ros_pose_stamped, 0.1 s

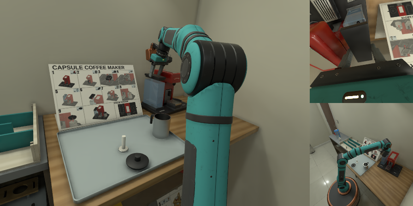R 708 -424 1082, 30 0 -95, 2 100 1, 55. Camera 28 239 1250, 66 -67 -34, -68 -73 9
pose: {position: {x: 0.7082, y: -0.4237, z: 1.0823}, orientation: {x: 0.009, y: 0.989, z: 0.002, w: 0.151}}
gripper: {position: 0.0549}

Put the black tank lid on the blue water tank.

pose: {position: {x: 0.7093, y: -0.4257, z: 1.0742}, orientation: {x: 0.009, y: 0.988, z: 0.001, w: 0.152}}
gripper: {position: 0.0450}
